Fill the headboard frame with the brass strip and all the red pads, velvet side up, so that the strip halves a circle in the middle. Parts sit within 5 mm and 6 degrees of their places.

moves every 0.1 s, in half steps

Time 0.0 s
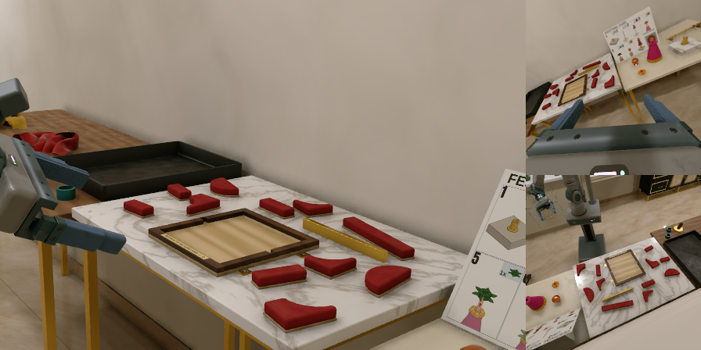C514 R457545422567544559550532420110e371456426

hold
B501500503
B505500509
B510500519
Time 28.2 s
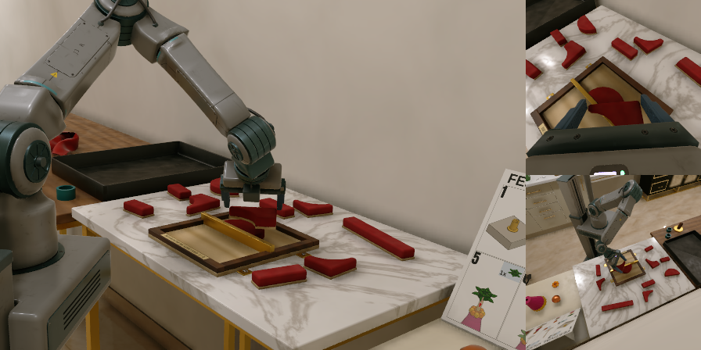C514 R497594583500573568600500500098e432498573

R475506563500446500500e514526511
R475508563502446500500e514528513
R475510561502446500500e516532513
R476512559500446500500
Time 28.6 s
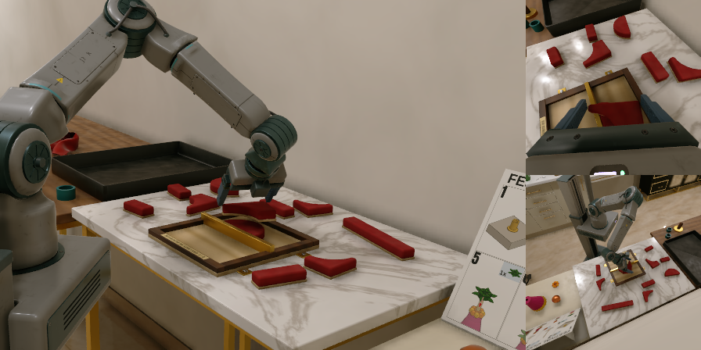C514 R492595596473573563592500539098e435504575

R479512553500452500500
R480512545500460500500
R487510530502474500500
R493508517502484500500
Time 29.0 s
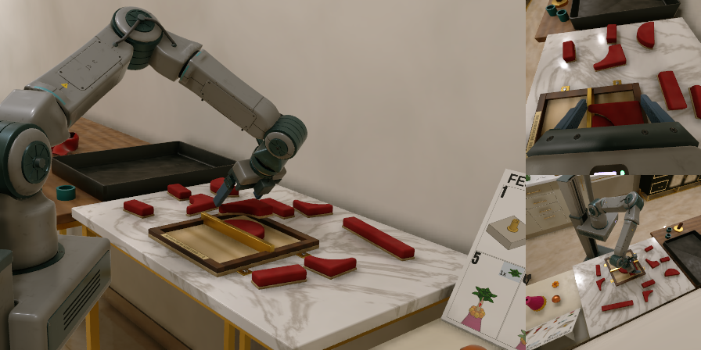C514 R489598605458573554579500561098e437510577

R499504506
R500500502500498500500
hold
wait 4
R500508500
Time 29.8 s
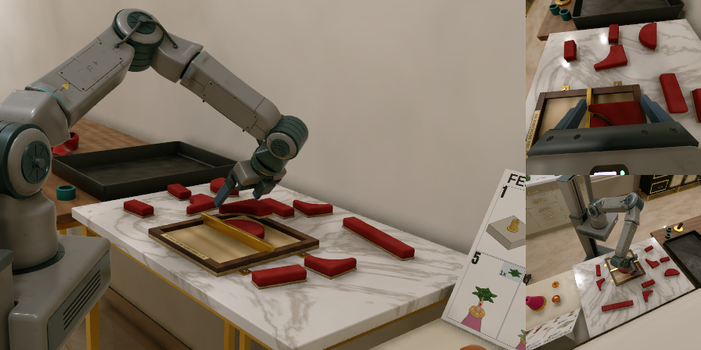C514 R489598605457573553578500563098e438511578

R502518500
R501522496
R499518494
R499514494
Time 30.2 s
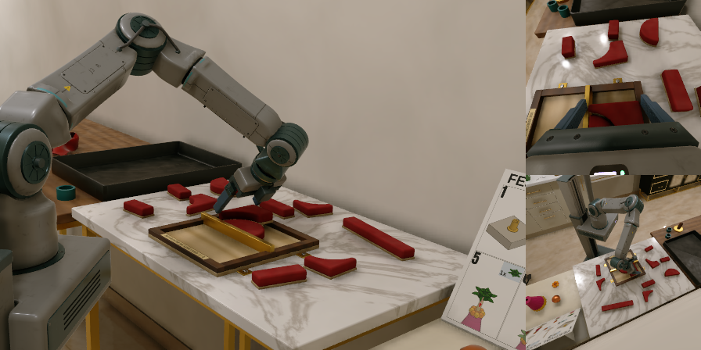C514 R489602605457573553578500563098e439513578

R500514498
R500510500
R500506500500500500510
R500502500500500500508
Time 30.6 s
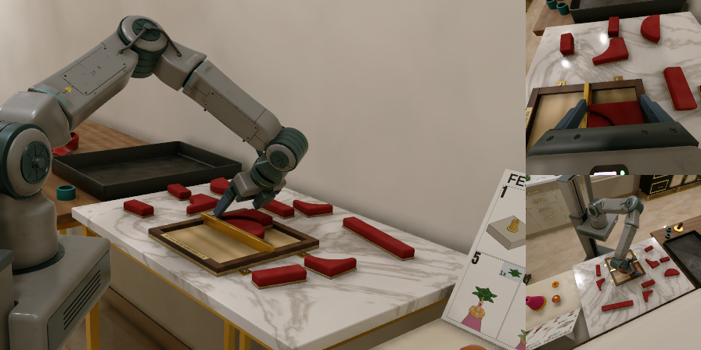C514 R489604604457573553578500563103e439514578

hold
hold
hold
hold
R500488500e491496503
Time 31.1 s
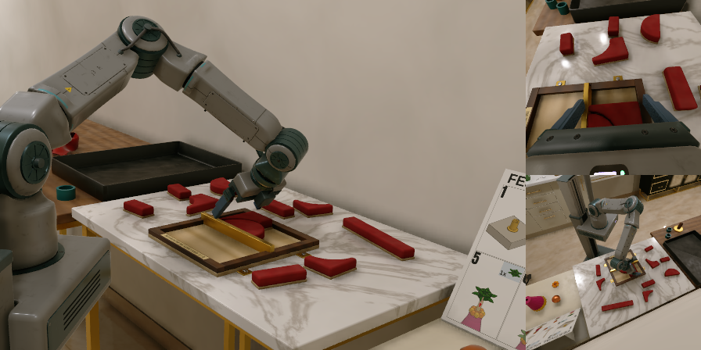C514 R489604604457573553578500563106e439514578

R499474506500502500461
R495462530502504500500
R490456555502506500500
R485468585502508500500
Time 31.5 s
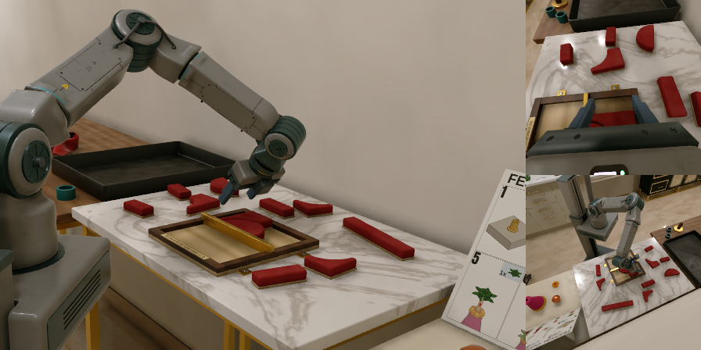C514 R488597610459572555580499561067e436511578

R482486604504512503500
R481498612506514503500e473516518
R483500613506514503500e472522520
R481500612504512501500
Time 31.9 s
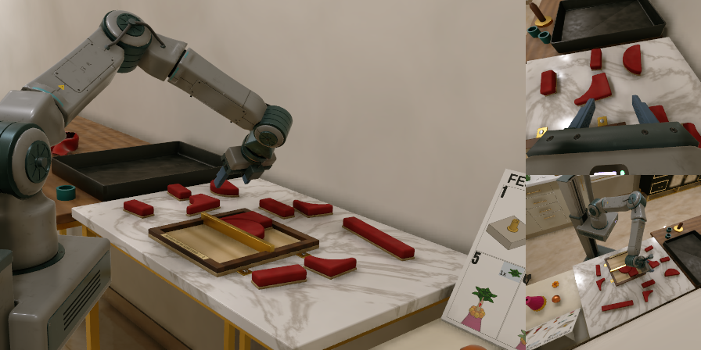C514 R484595633462570560584500554067e430513581

R481500612504512501500
R483502613506514501500
R481508610506514503500
R485516599504512501500
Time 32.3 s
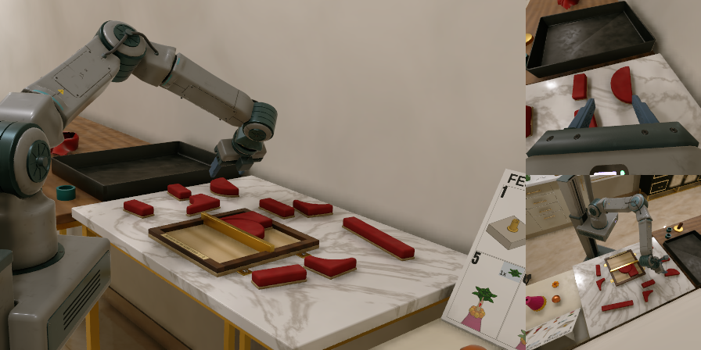C514 R480596656467568566589499546067e427518585

R488522581504510501500
R492520556504508501500
R497516532
R500510514
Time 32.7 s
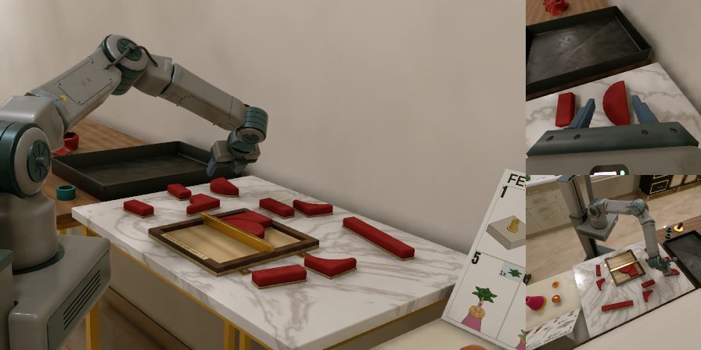C514 R478599669469566568591499541067e427525587

hold
hold
hold
hold
R497514508
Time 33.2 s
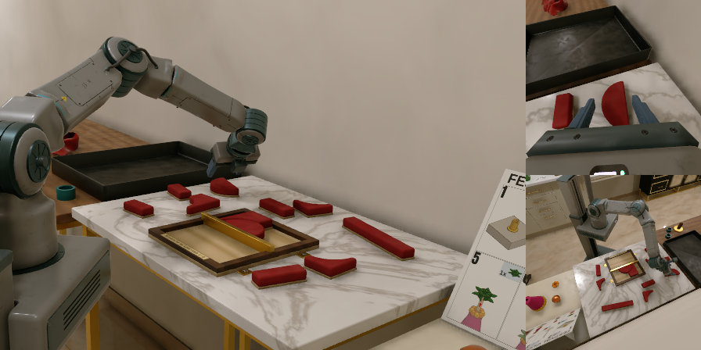C514 R478600670470566569591499541067e427525587

R493526517498502500500
R491532517
R494526513
R497518508
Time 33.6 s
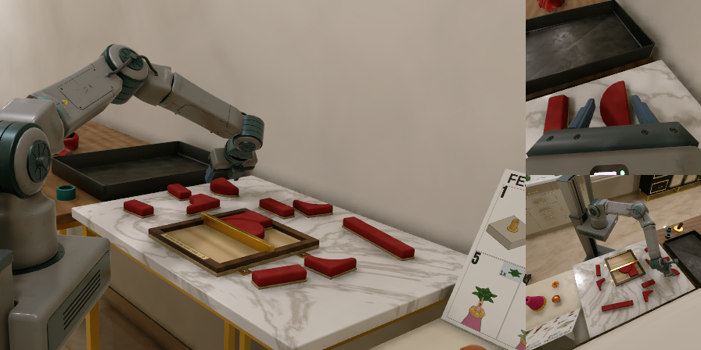C514 R476605673470567568592499540067e427529588

R499512504
hold
R500500500500500500485
hold
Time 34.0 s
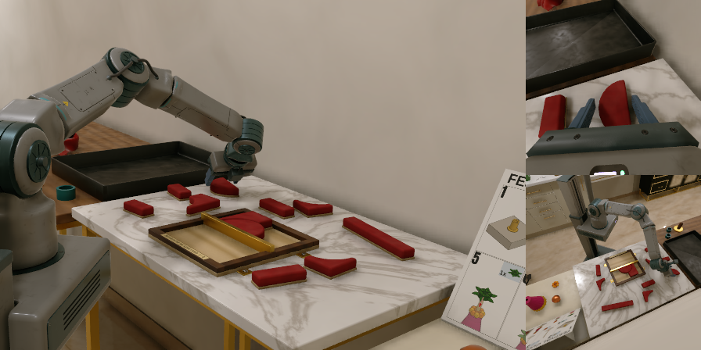C514 R476607673470567568592499540056e428531588

hold
hold
R500498500
R500486500
R501470496
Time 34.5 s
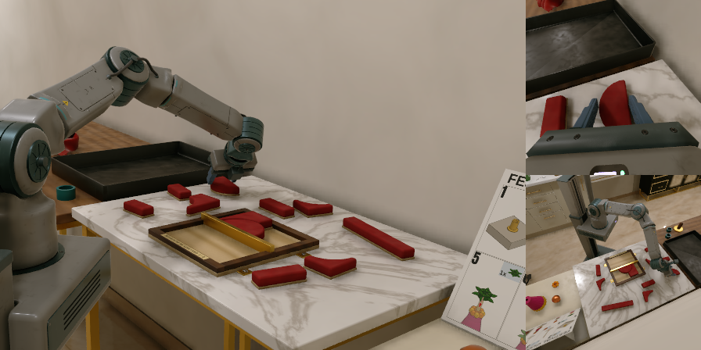C514 R476605673470567568592499540056e427530588

R501446484500498500500
R500432464500496500500e483450491
R504442428500494500500
R504466395500492500500
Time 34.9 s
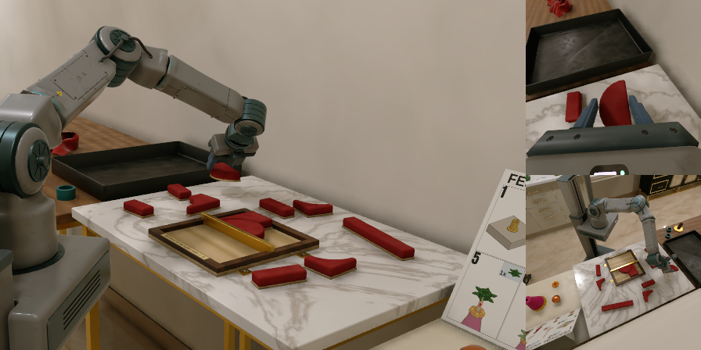C514 R477594662469567568590499543056e424520586

R507486377500490502500
R506496373498488502500
R508500373498488500500
R508500371500488500500e513472482
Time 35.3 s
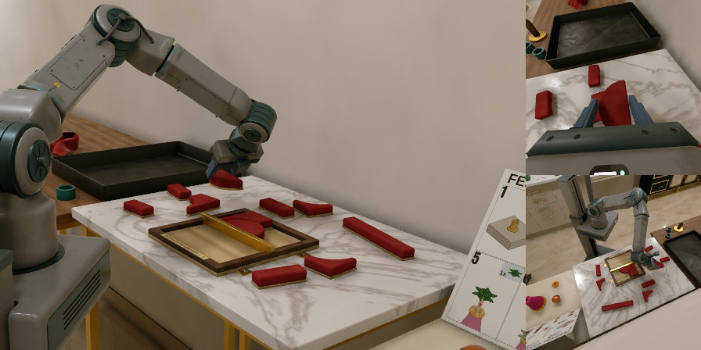C514 R478592636464567565587499549056e425510581

R506500369500490502500
R506502371500490502500
R508500371498488500500
R506502371498488500500e534490481
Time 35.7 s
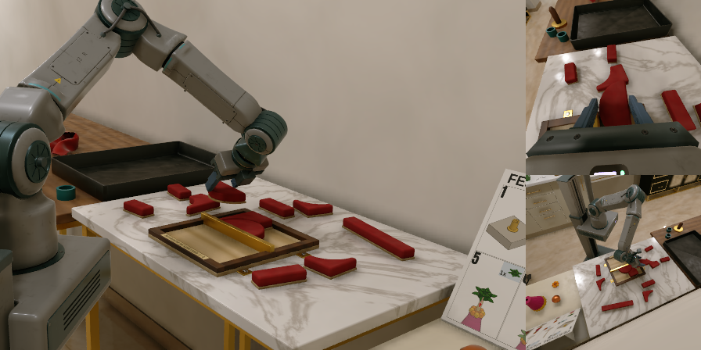C514 R480592610459567562583499556056e430504577

R506506371500488502500e537498484
R508512373500490502500e545504483
R508516386498490500500e547508484
R504520403498492500500e543510485
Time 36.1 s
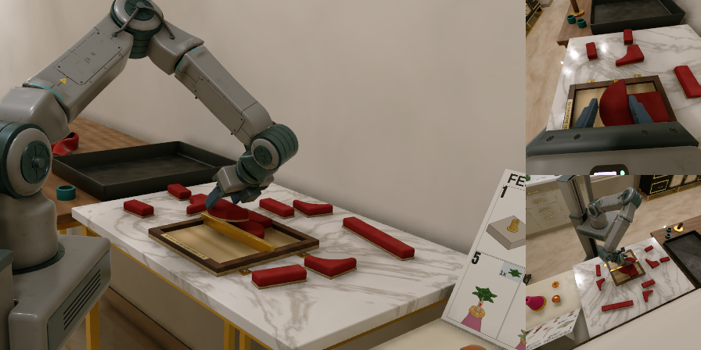C514 R481595585455567559579499561056e438504574

R504518432500494500500e537508484
R503514458500496500500e527502484
R501506482e514498490
R499502496
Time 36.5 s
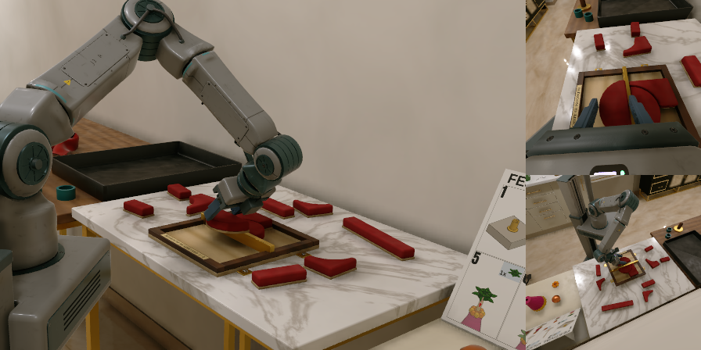C514 R481597577454567558578499563056e444505571

hold
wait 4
R498504498
R498510498
R498514498
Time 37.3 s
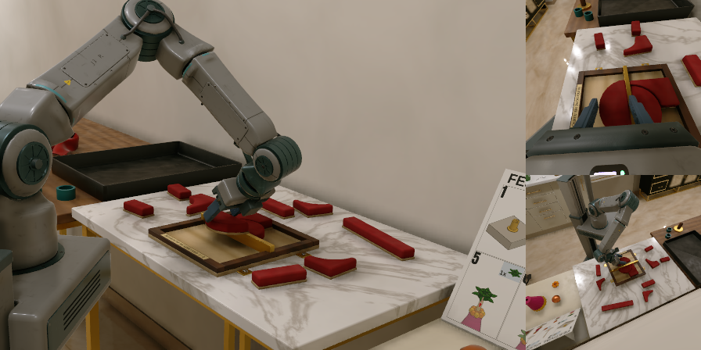C514 R481598577454567558578499563056e444505571

R500516500
R502518500
R504518503
R502516502
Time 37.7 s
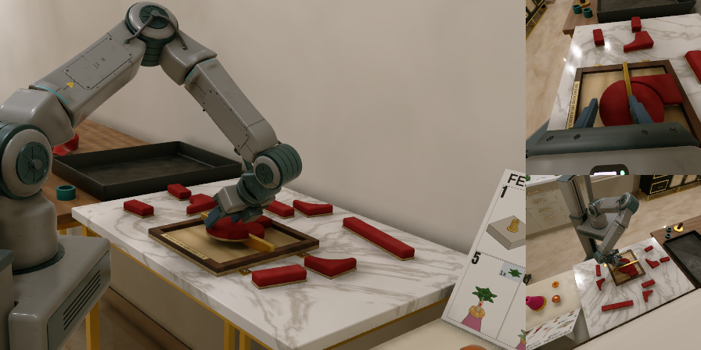C514 R481602577454567558578499563056e446508572

R500512502
R500508500
R502506500500502500510
R500502500500502500508
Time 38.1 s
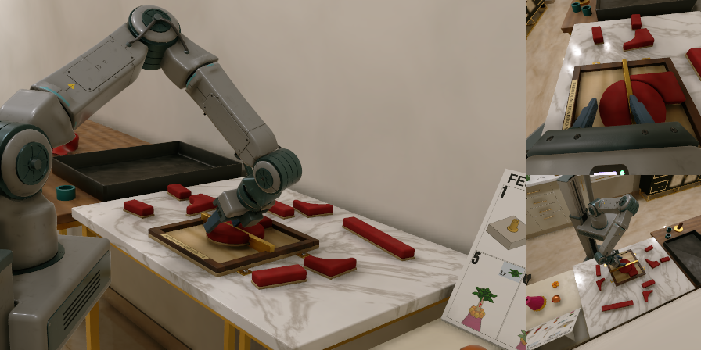C514 R482604578454567558578499562066e446509572

R500500500
hold
hold
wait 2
R500488502
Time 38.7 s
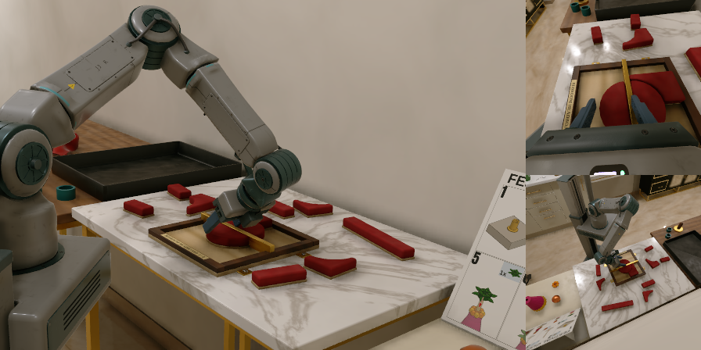C514 R482604578454567559578499562064e446509572

R497474506500504500518
R492462525500516500500
R488460545500532500500e445456503
R483472564500544500500e430458508
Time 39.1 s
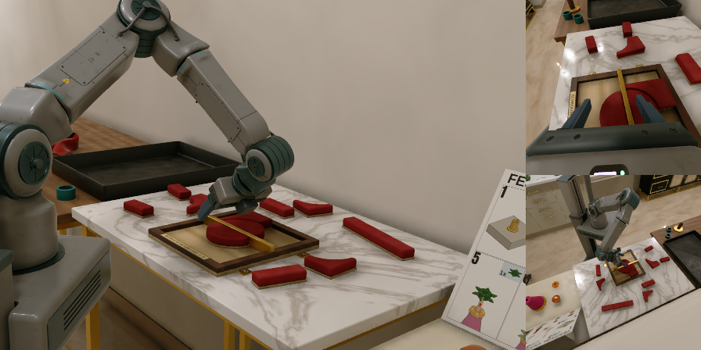C514 R480597582461567563585499553082e440502571

R479488574500550500500e423464511
R479496576500552500500e417468510
R481498576500552500500
R481500574500552498500
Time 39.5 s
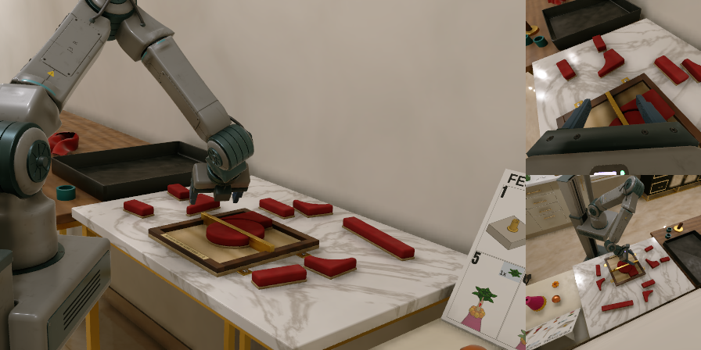C514 R476596598486567573598500518082e423496573

R479500574500552498500
R479500574500552500500
R482500572500552500500
R482500570500552498500
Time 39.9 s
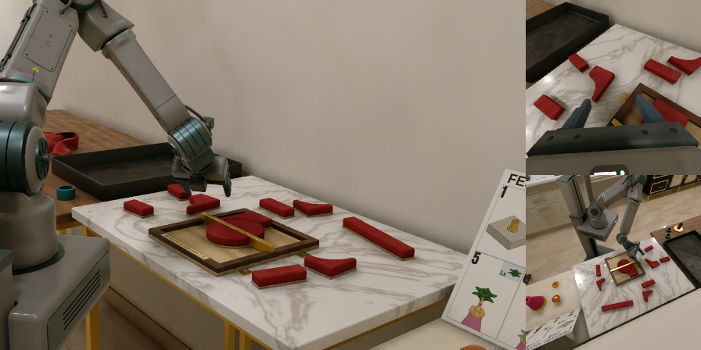C514 R472596613514567573598500481082e404491573

R480502570500550498500
R480506570500550498500
R482510570502550498500
R483514562502544498500
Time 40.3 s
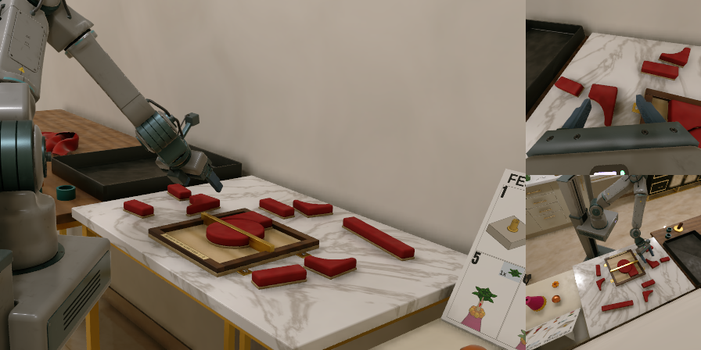C514 R468597628540566563585500447082e387494574

R485518552500536500500
R490516535500526500500
R494512521500516498500
R496506510
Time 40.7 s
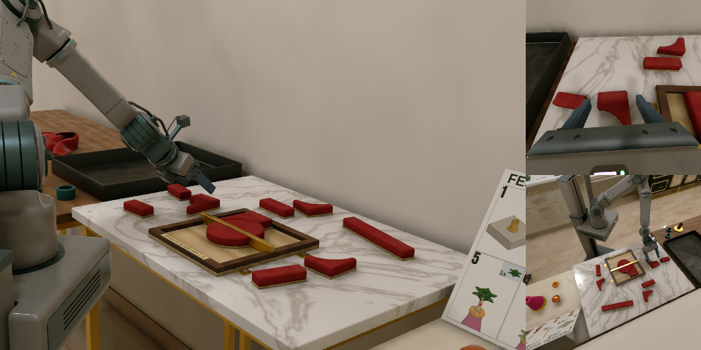C514 R465600636552566554572500431082e378500576

hold
R502500500500500500500
hold
hold
R500500498
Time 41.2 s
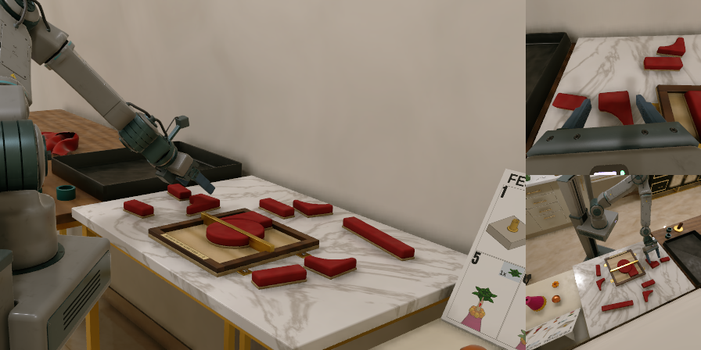C514 R465600636552566554572500430082e377501576

hold
hold
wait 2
R502500500
hold
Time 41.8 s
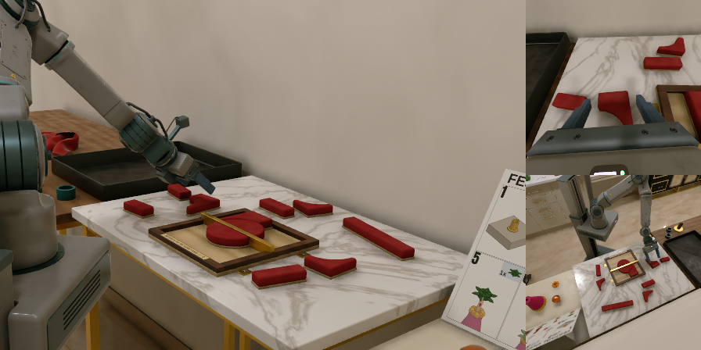C514 R465600636552566554572500430082e377501576

hold
hold
R507514507
R514526515498500502500
R516532515
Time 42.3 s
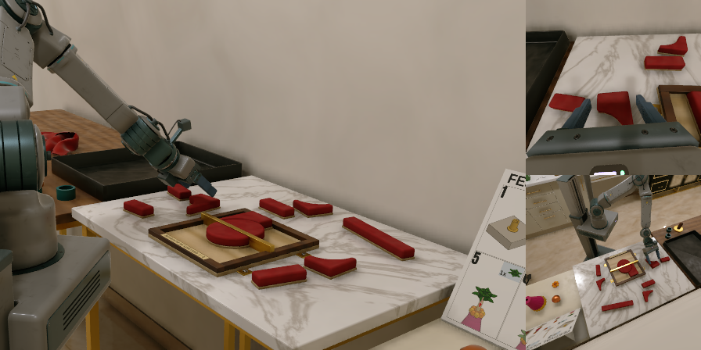C514 R467603638552567554572500430082e379503578

R510524510
R505516505
R501510504
hold
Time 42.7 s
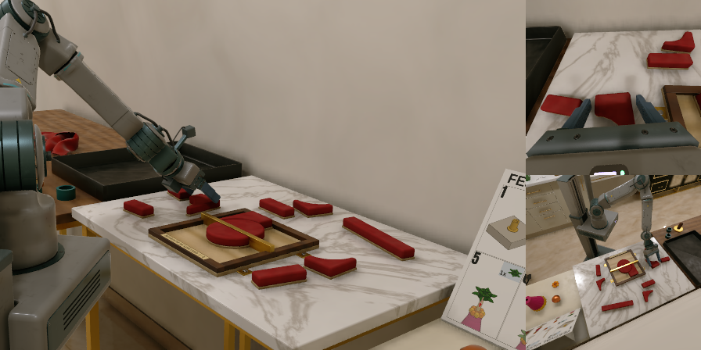C514 R468607639552567553572500430082e381507581

R500502500500500500485
hold
hold
hold
R500498500
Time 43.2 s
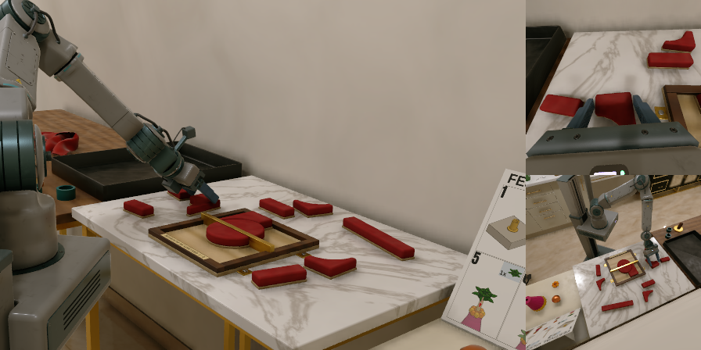C514 R468607639552567553572500430071e380507581

R500486500
R500472498
R508448489
R521432475500502500500
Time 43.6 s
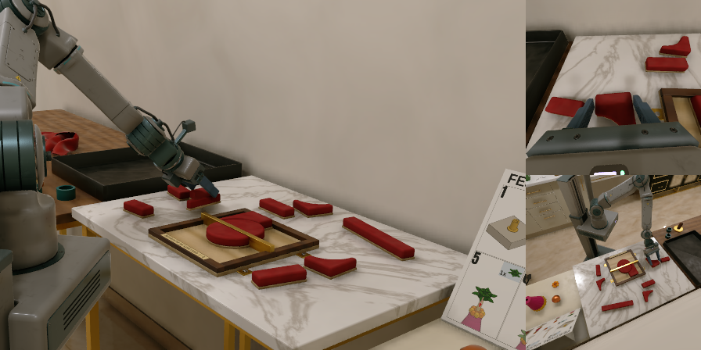C514 R469602639552567553572500430071e381502578

R546444447500504500500
R569470420500506500500
R581490408500506500500
R581496406500506500500
